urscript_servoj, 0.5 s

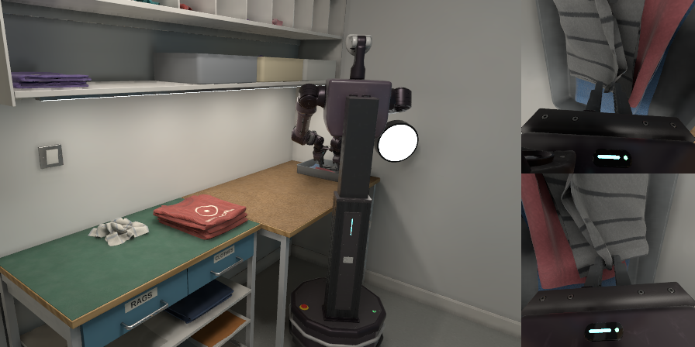R joints 69 -4 -109 39 -54 -29 72, 639 -57 862, 44 -24 -87, 76 -42 50, 18. L joints 37 5 -27 49 -29 -45 -66, 678 63 867, 44 -24 -87, -76 42 -50, 18. Torso joints 864. Base. Camera -1875 368 1517, 96 4 -28, 5 -100 3
servoj([1.1990, -0.0682, -1.9043, 0.6738, -0.9367, -0.5129, 1.2623]) # right
rq_move(213) # right
servoj([0.6371, 0.0797, -0.4745, 0.8529, -0.5146, -0.7785, -1.1478]) # left
rq_move(214) # left
set_torso([0.864])
set_base([0.000, 0.000, 0.0000])

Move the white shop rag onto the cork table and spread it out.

servoj([1.2127, -0.0579, -1.9091, 0.7350, -0.9646, -0.5401, 1.3118]) # right
rq_move(206) # right
servoj([0.5989, 0.1052, -0.4627, 0.9300, -0.5401, -0.8007, -1.1266]) # left
set_base([0.000, 0.000, -0.0003])
